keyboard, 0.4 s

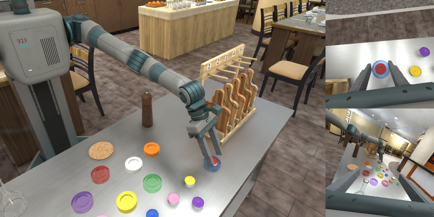R -467 412 311, 92 16 37, 40 -27 -88, 128. L 202 583 534, 38 88 -30, -62 0 -78, 56. Camera 634, 1 57 82, 100 -2 0

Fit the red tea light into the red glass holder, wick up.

L> a1 f7
